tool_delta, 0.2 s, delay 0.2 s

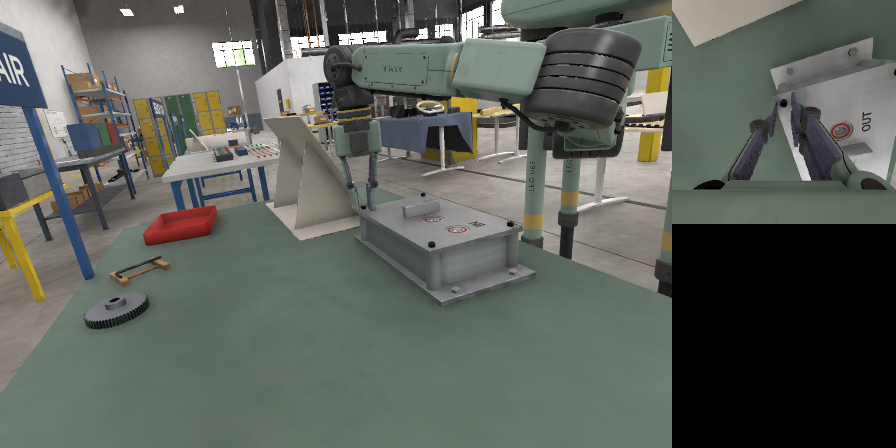R 31 185 709, 0 100 0, 100 0 5, 18. Base. Camera 1139, -4 30 95, 99 12 0

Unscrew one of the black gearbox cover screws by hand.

R503495500500500611500 B500500500
